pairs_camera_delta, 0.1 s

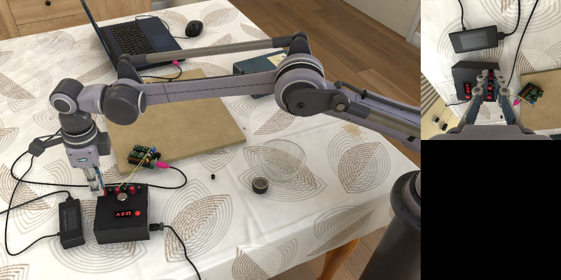R -242 98 816, 1 73 68, -14 -68 72, 9. Camera 715, -1 -72 -69

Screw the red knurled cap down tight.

position x=+1 y=-2 z=+3 rotation rx=+0.2 ry=+20.9 rz=+19.9 grip=-1
